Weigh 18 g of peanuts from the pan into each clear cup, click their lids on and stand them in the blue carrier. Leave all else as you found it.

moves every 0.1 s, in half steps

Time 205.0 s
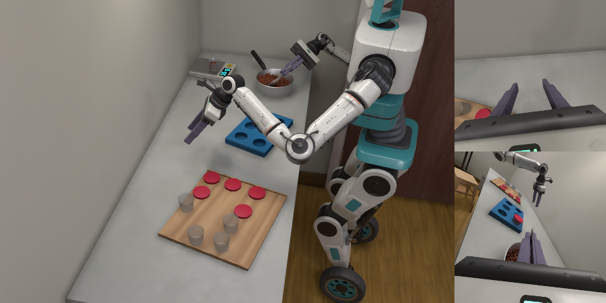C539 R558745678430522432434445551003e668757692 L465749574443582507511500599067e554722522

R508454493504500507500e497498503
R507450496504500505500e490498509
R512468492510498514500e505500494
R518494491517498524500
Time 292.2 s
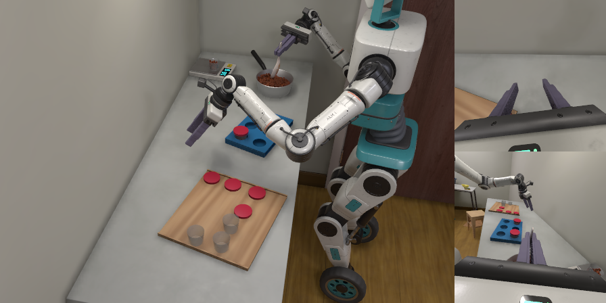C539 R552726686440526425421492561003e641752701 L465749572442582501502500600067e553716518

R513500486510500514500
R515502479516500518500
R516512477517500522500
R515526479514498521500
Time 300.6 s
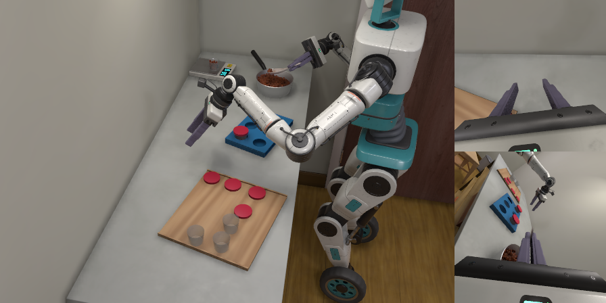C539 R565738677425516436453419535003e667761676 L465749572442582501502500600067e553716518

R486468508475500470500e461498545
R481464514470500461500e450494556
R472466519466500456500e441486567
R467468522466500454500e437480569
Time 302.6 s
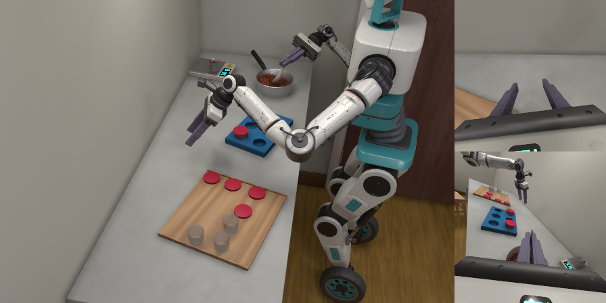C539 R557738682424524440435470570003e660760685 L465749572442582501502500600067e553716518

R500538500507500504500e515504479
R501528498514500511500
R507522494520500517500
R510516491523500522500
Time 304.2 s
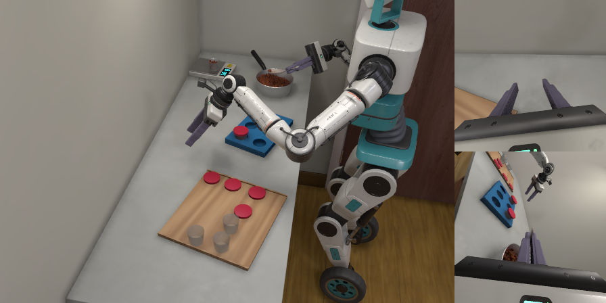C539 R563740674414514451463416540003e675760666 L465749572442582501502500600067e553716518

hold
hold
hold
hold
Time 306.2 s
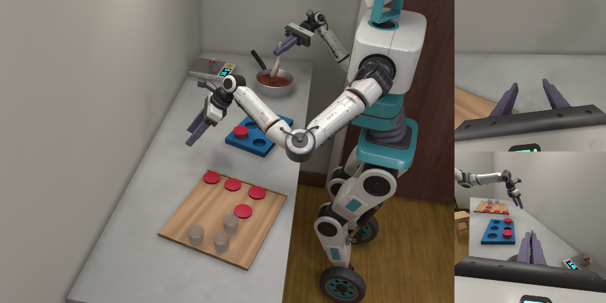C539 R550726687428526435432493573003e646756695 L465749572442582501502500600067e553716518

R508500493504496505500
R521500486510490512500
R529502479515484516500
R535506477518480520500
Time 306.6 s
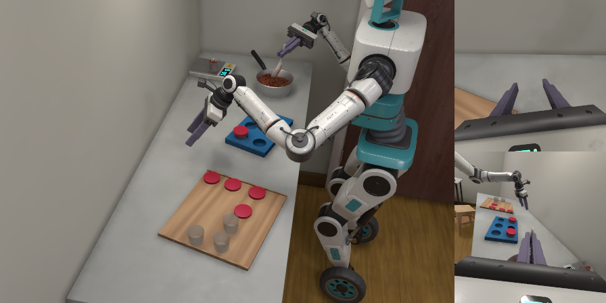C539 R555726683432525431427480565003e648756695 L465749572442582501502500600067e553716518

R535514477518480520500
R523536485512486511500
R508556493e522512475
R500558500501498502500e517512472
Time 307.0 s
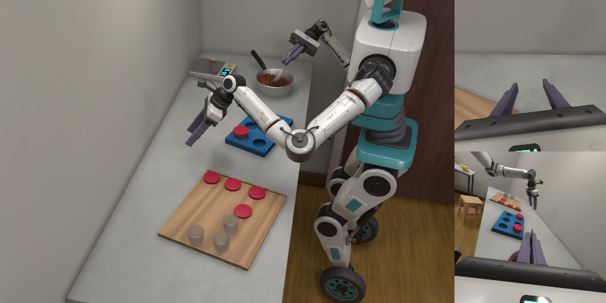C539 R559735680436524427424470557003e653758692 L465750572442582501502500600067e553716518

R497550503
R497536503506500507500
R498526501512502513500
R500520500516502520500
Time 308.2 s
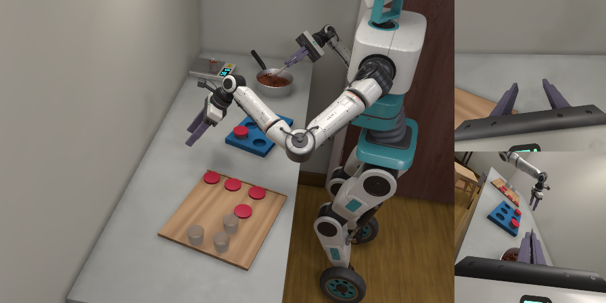C539 R563734678429520433439435545003e660760684 L465749572442582501502500600067e553716518

R519520486524500533500
R514524490522500531500
R508520493518500526500
R505516496513500517500
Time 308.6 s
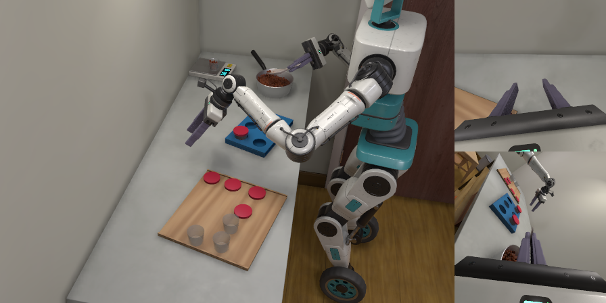C539 R565739676425514436455417534003e667761675 L465749572442582501502500600067e553716518

R503510497509500510500
hold
R500502500
hold
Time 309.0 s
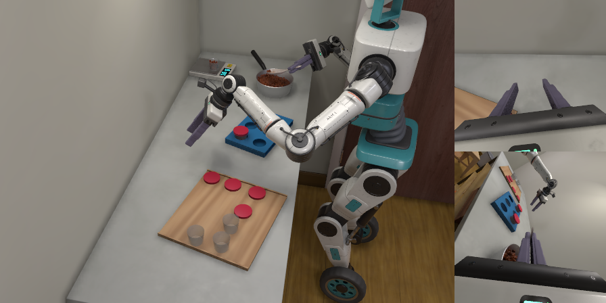C539 R566740676424514436458415532003e669761673 L465749572442582501502500600067e553716518

hold
R498496501497500497500
R498490501494500493500
R495484504489500484500
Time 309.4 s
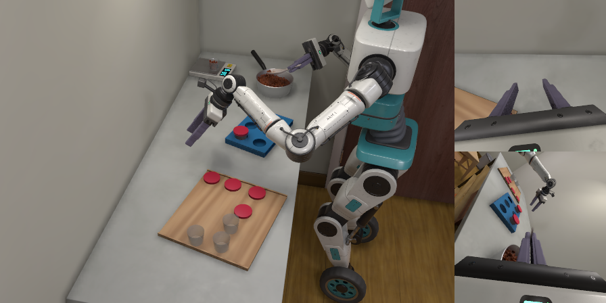C539 R565739676425514436456417534003e668761674 L465749572442582501502500600067e553716518

R492476507483500478500e473500529
R486470510476500469500e460498543
R480466516470500461500e452494558
R475466520466500456500e442488567
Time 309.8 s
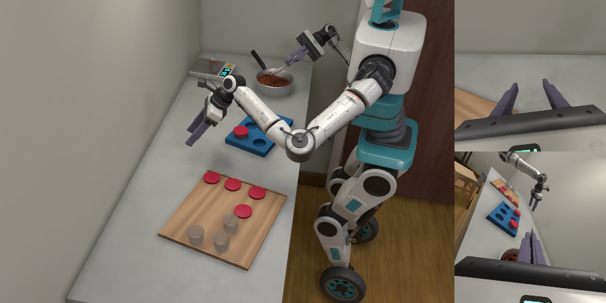C539 R562732679430521432436441548003e660760684 L465749572442582501502500600067e553716518

R469466524464500454500
R466474527466502456500
R466482527469502459500
R471488523473502466500
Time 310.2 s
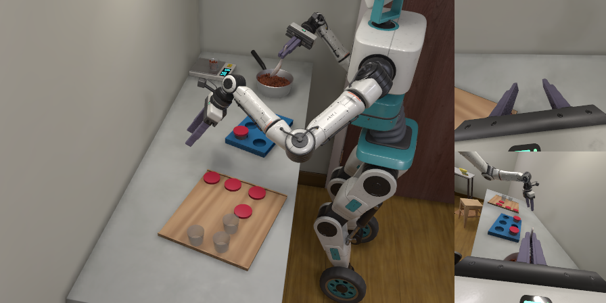C539 R555727684437525427422477559003e647755698 L465749572442582501502500600067e553716518

R476494517480502473500
R482498511486500481500
R492498507491500490500
R501498504498502499500
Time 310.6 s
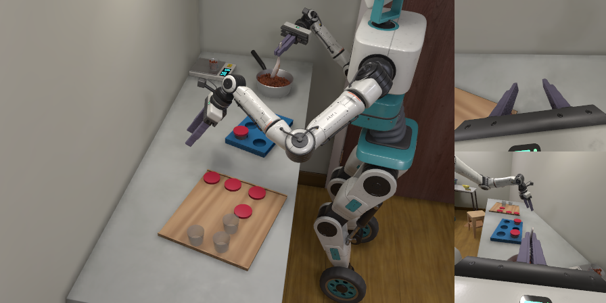C539 R551726686440526424421493560003e642752702 L465749572442582501502500600067e553716518

R511500501504502507500e505506490
R524502497510500514500e518510484
R532504495516498518500
R536512496517498522500
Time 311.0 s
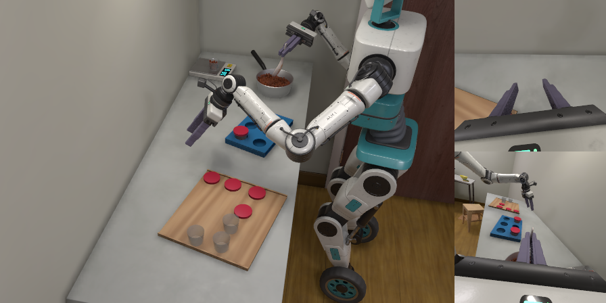C539 R556727686437526426422481560003e646754700 L465749572442582501502500600067e553716518

R533524499514500521500
R520544498508500512500
R506558500
R498554501e513508480
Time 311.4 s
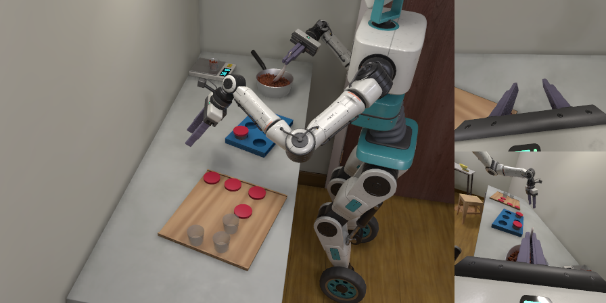C539 R561735686435524428424470558003e655757694 L465749572442582501502500600067e553716518

R496544501502500501500e506506484
R500532500509500508500e510506483
R504522499515500514500
R508518493518502520500
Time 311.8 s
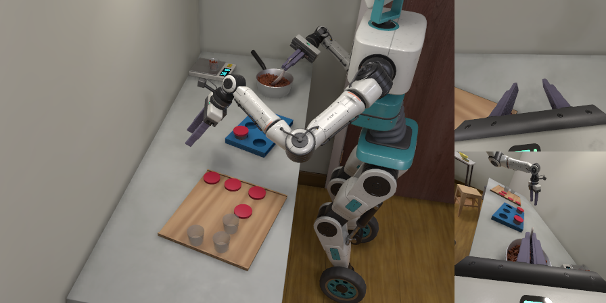C539 R561743686433524430428458555003e657759690 L465749572442582501502500600067e553716518

R514514490519500524500
R514494490514500521500
R510472493508500512500
R507454494504500505500
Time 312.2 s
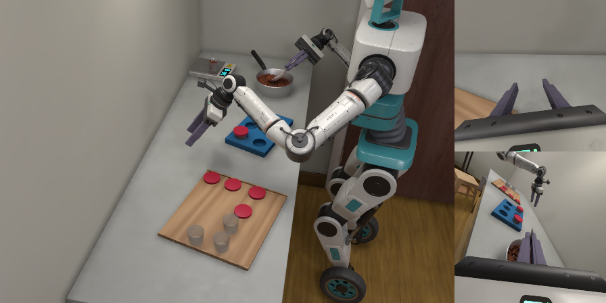C539 R564740684430522432434445551003e662760685 L465749572442582501502500600067e553716518

R505450494503498503500
R507466490508498512500e494500495
R510490485514500521500
R511510480520500527500
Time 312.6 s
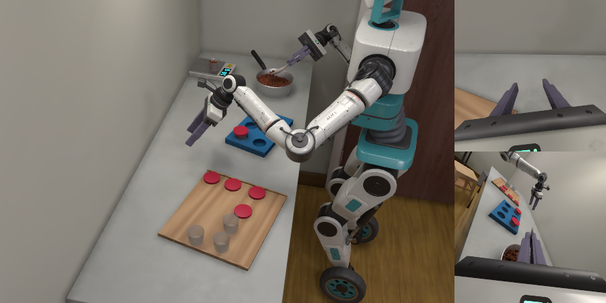C539 R565734681428520433439436547003e662760684 L465749572442582501502500600067e553716518

R510520478524500533500
R507524481522500531500
R504520486517500524500
R502514491513500515500
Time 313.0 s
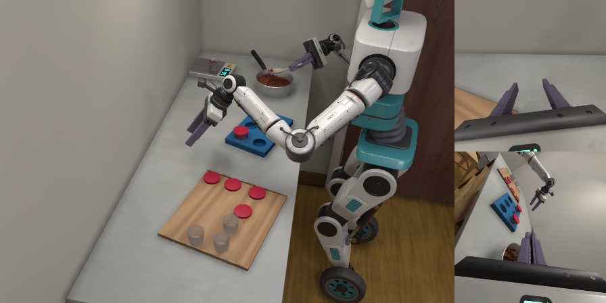C539 R567739677424514436456417534003e668761674 L465749572442582501502500600067e553716518

R501508496509500508500
hold
R500502500501500502500
hold
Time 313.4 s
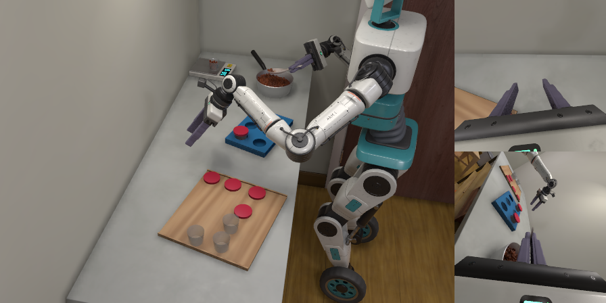C539 R567740677424513437459415532003e669761673 L465749572442582501502500600067e553716518

hold
hold
hold
hold
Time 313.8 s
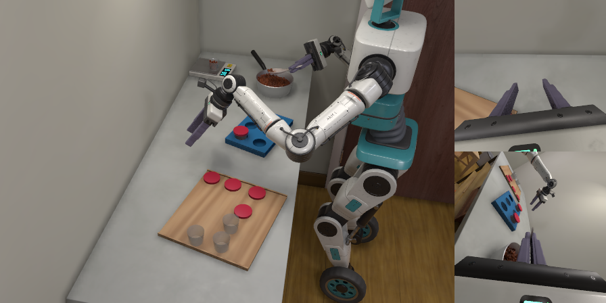C539 R567740677424513437459415532003e669761672 L465749572442582501502500600067e553716518

R500496500497500497500
R498490501493500492500
R494482502489500484500e481502520
R489476505483500478500e472500531
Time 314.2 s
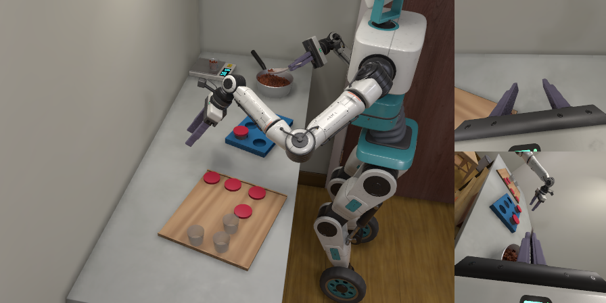C539 R566737677425516436451421537003e667761675 L465750572442582501502500600067e553716518

R484470509476500469500e462498549
R479466512470500461500e453492560
R472464519466500456500e441486567
R467466522464500454500
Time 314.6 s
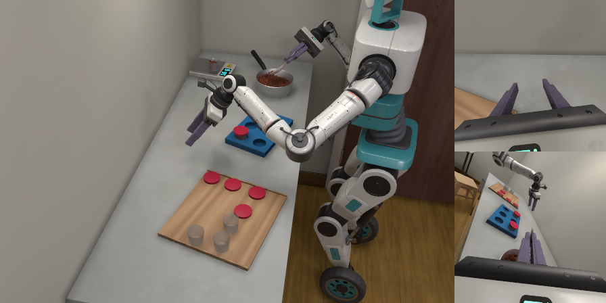C539 R561730681431523431431450552003e656759687 L465749572442582501502500600067e553716518

R465474523464500456500
R465482523467500460500
R468488520473500464500
R474494518480502473500
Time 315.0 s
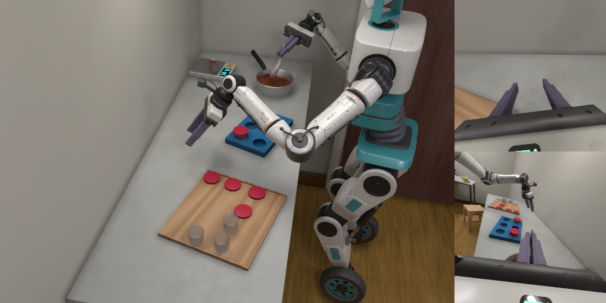C539 R553726685439525425421485559003e645754699 L465749572442582501502500600067e553716518

R482498511487502483500
R492498507493500490500
R500498500499500498500
R508500493504500505500e505506488
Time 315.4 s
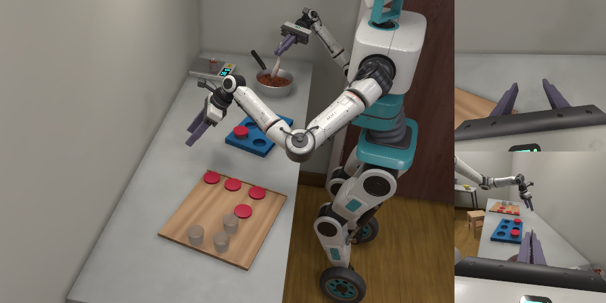C539 R552726686440526424421492560003e642752702 L465749572442582501502500600067e553716518

R520502484510500514500e517514478
R527504478516500520500e530518473
R529512477517500522500
R527526480514498519500
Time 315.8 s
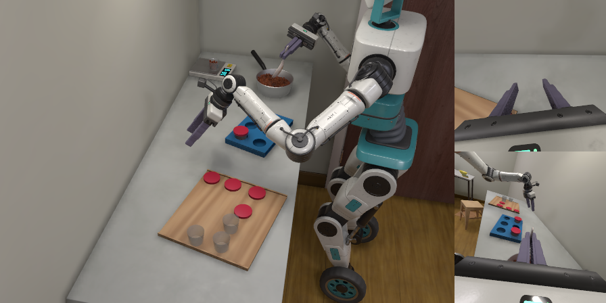C539 R558728682436525427423474558003e648756696 L465749572442582501502500600067e553716518

R518544489508498512500
R505556496
R498554501
R497546503502500499500
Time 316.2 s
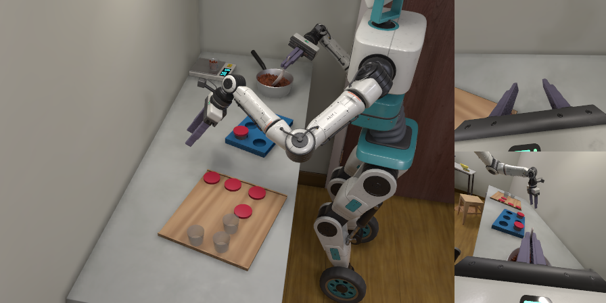C539 R559739681436524427424470557003e655758690 L465749572442582501502500600067e553716518

R497534503509500508500e509506481
R498522501513502517500
R503516497517502522500
R507512494519500524500
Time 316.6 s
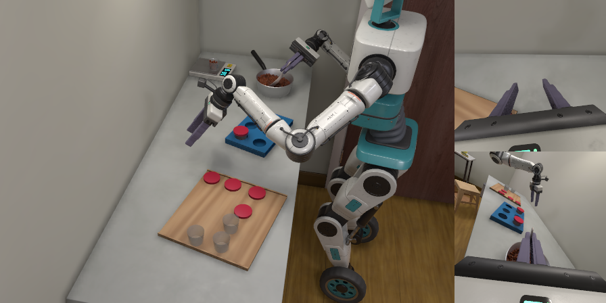C539 R559744681432523430429456554003e658760686 L465749572442582501502500600067e553716518

R508494493516500518500
R508472493510500512500
R508456493
R507450496501498504500
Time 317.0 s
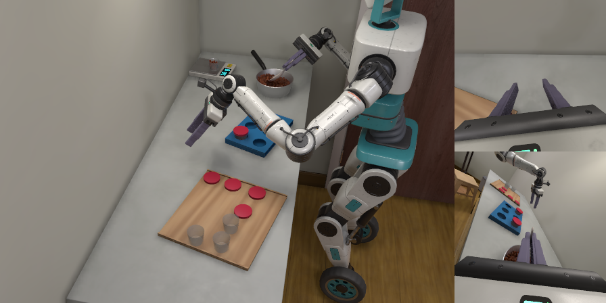C539 R561737679430522432434445550003e660760685 L465749572442582501502500600067e553716518

R508464493508498512500
R514488490514500521500e512506476
R517510487521500529500e526508455
R517522487524500533500
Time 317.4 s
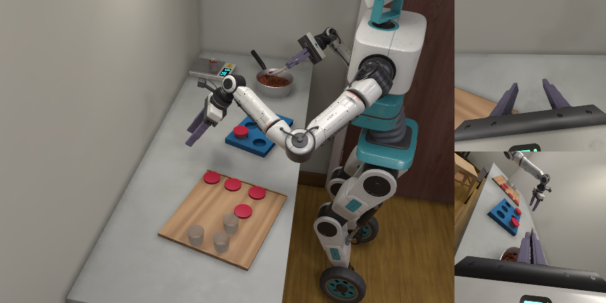C539 R564736677427518434445428542003e662761681 L465749572442582501502500600067e553716518

R512522490521500529500
R508520493517500524500
R505516496513500517500
R503510497509500510500
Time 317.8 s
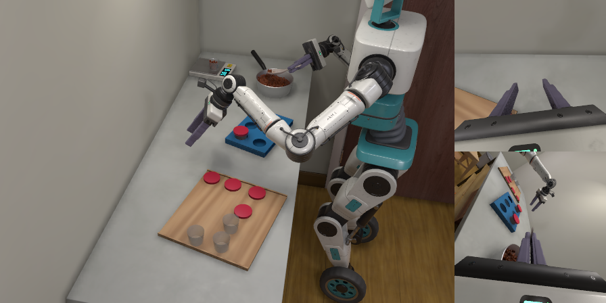C539 R566740676424514436458415532003e668761673 L465749572442582501502500600067e553716518

hold
hold
hold
hold
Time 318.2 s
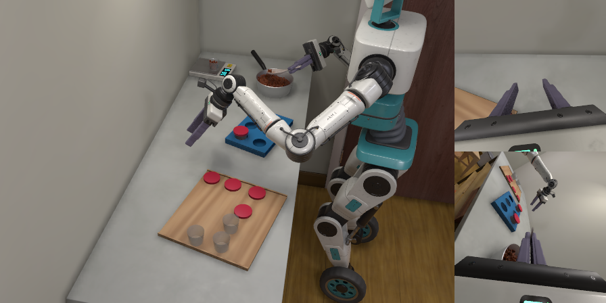C539 R566740676424514436458415532003e669761673 L465749572442582501502500600067e553716518

R490500503500502500500
R479498506500504500500
R461498509501506502500
R444498514502510501500e458504500
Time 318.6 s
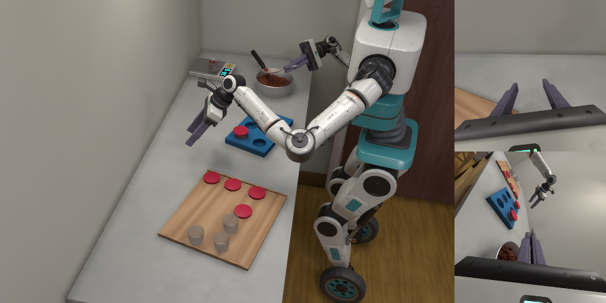C539 R561740677422513438459415532003e665761674 L465749572442582501502500600067e553716518

R425498520502514501500
R414496525502516501500
R410496526503516503500
R408498527503518503500e439494499
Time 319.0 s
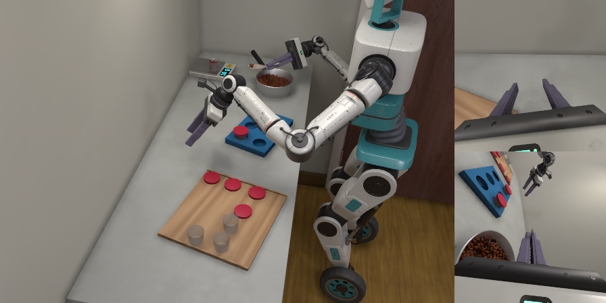C539 R540739682416513448465413535003e653761675 L465749572442582501502500600067e553716518

R408498527502518501500e436492496
R408496527502518501500e437490500
R406496527502516501500e438486501
R406496527503518503500e437484500
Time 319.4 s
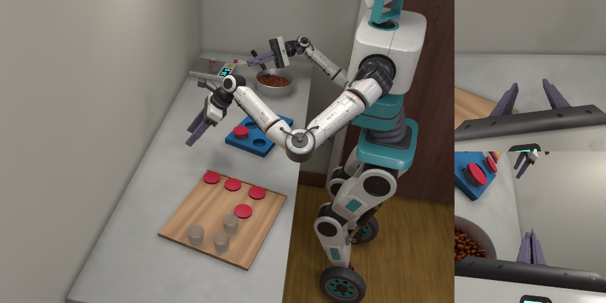C539 R520738688410513459471412537003e639759675 L465749572442582501502500600067e553716518

R406496529503518503500e439482499
R406498529502518501500e438478501
R411496530500516500500e438472503
R419494530497516497500e441470505
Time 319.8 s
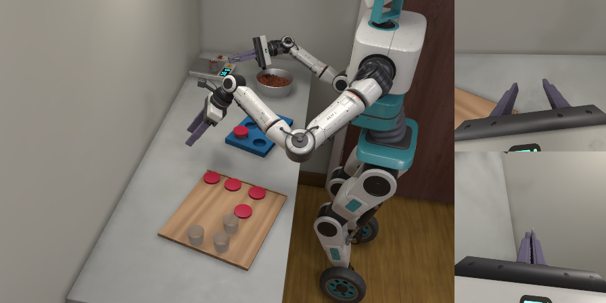C539 R502738693406512468476411539003e625754676 L465749572442582501502500600067e553716518

R441490528485512490500e446470509
R464486525470506482500
R479482527463502480500
R484480530460502478500
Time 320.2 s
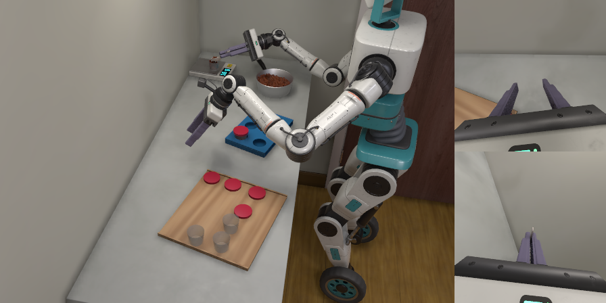C539 R492734700406517470467427560003e615747679 L465749572442582501502500600067e553716518

R486478529463500480500
R486474529465500481500
R485472527468500482500
R485474527470500482500
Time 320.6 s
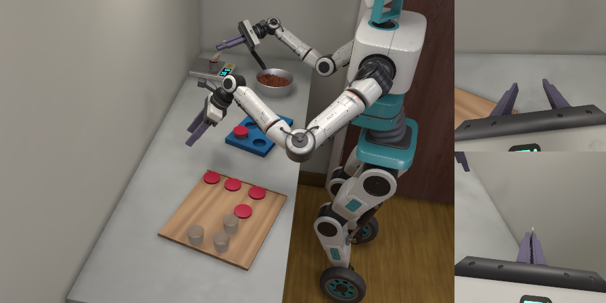C539 R488728706409522464458450576003e607739686 L465749572442582501502500600067e553716518

R485478527472500483500
R484480530473502485500
R484480532473502485500
R484482530472500483500
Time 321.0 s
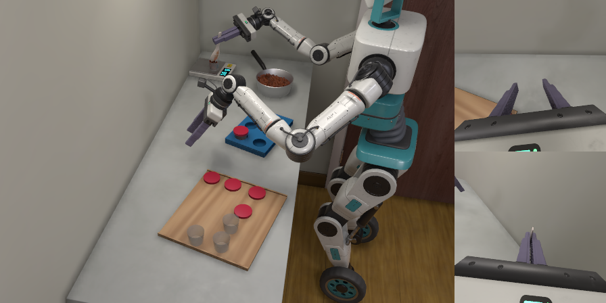C539 R485724712412525460454470584003e601730694 L465749572442582501502500600067e553716518

R484486532473500485500
R484488530475500484500
R486490525478500488500
R488492522483502490500
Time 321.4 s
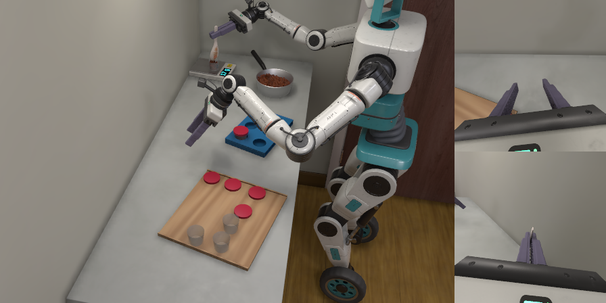C539 R482721718415526454451495587003e597718702 L465749572442582501502500600067e553716518

R492498517488502493500
R496500509492500494500
R497500503
R498498501
